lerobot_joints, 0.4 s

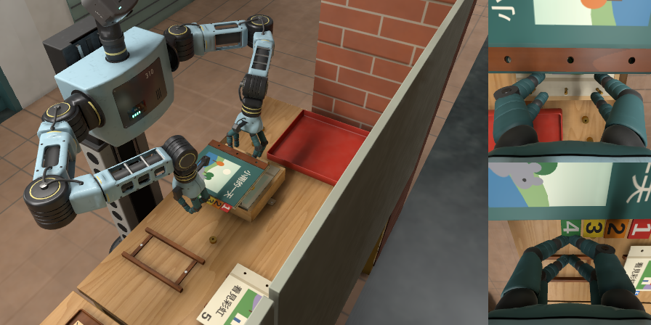R joints 93 52 -95 122 -87 84 -110, 392 -144 120, -2 7 -100, 100 -1 -2, 0, tips 18 -6 131, 19 5 131, -19 4 131, -19 -7 131. L joints 86 55 -89 121 -85 75 -115, 394 119 115, -3 -28 -96, -100 1 3, 69, tips 19 43 131, 19 -43 131, -19 -43 131, -19 43 131. Torso joints 680. Base. Camera 955 -671 1048, -41 57 -71, 84 54 -5
{"right_j1.pos": 93.4, "right_j2.pos": 51.8, "right_j3.pos": -95.0, "right_j4.pos": 121.5, "right_j5.pos": -87.1, "right_j6.pos": 83.8, "right_j7.pos": -110.2, "right_grip.pos": 0, "right_thumb_x.pos": 17.7, "right_thumb_y.pos": -6.2, "right_thumb_z.pos": 130.6, "right_index_x.pos": 18.6, "right_index_y.pos": 4.7, "right_index_z.pos": 131.2, "right_middle_x.pos": -18.6, "right_middle_y.pos": 3.8, "right_middle_z.pos": 130.7, "right_ring_x.pos": -18.6, "right_ring_y.pos": -7.1, "right_ring_z.pos": 130.5, "left_j1.pos": 85.8, "left_j2.pos": 55.4, "left_j3.pos": -89.2, "left_j4.pos": 121.5, "left_j5.pos": -85.2, "left_j6.pos": 75.1, "left_j7.pos": -115.1, "left_grip.pos": 62, "left_thumb_x.pos": 18.9, "left_thumb_y.pos": 42.8, "left_thumb_z.pos": 131.2, "left_index_x.pos": 18.6, "left_index_y.pos": -42.8, "left_index_z.pos": 131.0, "left_middle_x.pos": -18.6, "left_middle_y.pos": -42.8, "left_middle_z.pos": 130.8, "left_ring_x.pos": -18.6, "left_ring_y.pos": 42.6, "left_ring_z.pos": 131.3, "t1.pos": 680.1, "forward.pos": 0.0, "left.pos": 0.0, "turn_left.pos": 0.0}

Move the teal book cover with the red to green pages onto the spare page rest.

{"right_j1.pos": 94.2, "right_j2.pos": 66.1, "right_j3.pos": -97.4, "right_j4.pos": 125.4, "right_j5.pos": -87.5, "right_j6.pos": 83.1, "right_j7.pos": -121.1, "right_grip.pos": 0, "right_thumb_x.pos": 18.7, "right_thumb_y.pos": 4.2, "right_thumb_z.pos": 126.1, "right_index_x.pos": 18.6, "right_index_y.pos": -12.4, "right_index_z.pos": 122.7, "right_middle_x.pos": -18.6, "right_middle_y.pos": -11.9, "right_middle_z.pos": 122.5, "right_ring_x.pos": -18.6, "right_ring_y.pos": 8.8, "right_ring_z.pos": 122.5, "left_j1.pos": 86.3, "left_j2.pos": 37.6, "left_j3.pos": -90.3, "left_j4.pos": 116.4, "left_j5.pos": -89.3, "left_j6.pos": 76.1, "left_j7.pos": -101.8, "left_grip.pos": 63, "left_thumb_x.pos": 19.9, "left_thumb_y.pos": 42.7, "left_thumb_z.pos": 131.3, "left_index_x.pos": 18.6, "left_index_y.pos": -43.5, "left_index_z.pos": 131.1, "left_middle_x.pos": -18.6, "left_middle_y.pos": -42.5, "left_middle_z.pos": 130.7, "left_ring_x.pos": -18.6, "left_ring_y.pos": 42.4, "left_ring_z.pos": 131.2, "t1.pos": 680.4, "forward.pos": 0.0, "left.pos": 0.2, "turn_left.pos": 0.0}
